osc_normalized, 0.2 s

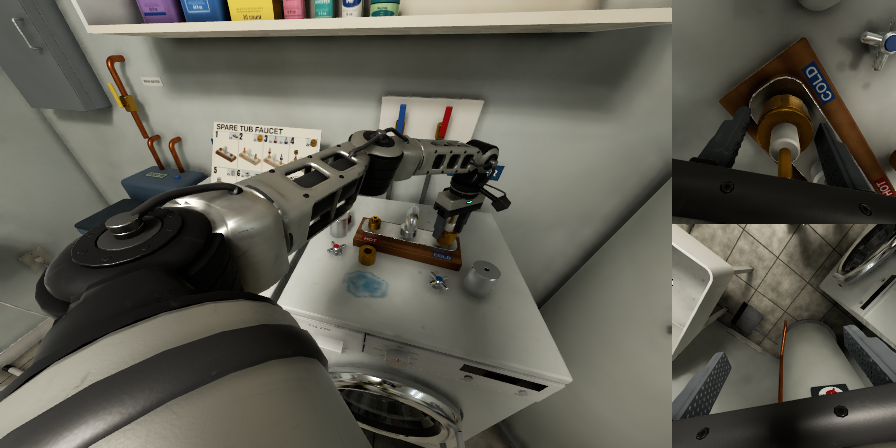R 358 -310 420, 0 0 -100, 0 100 0, 110. L 614 279 83, -1 0 -100, -97 24 1, 63. Base. Head 55 38. Camera 90 71 474, 46 64 -61, 82 -58 0

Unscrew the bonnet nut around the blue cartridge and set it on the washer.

[0.000, 0.000, 0.000, 0.000, 0.000, 0.000, -1.00, 0.000, 0.000, 0.000, 0.000, 0.000, 0.000, 0.58, 0.000, 0.000, 0.000, 0.000, 0.000]
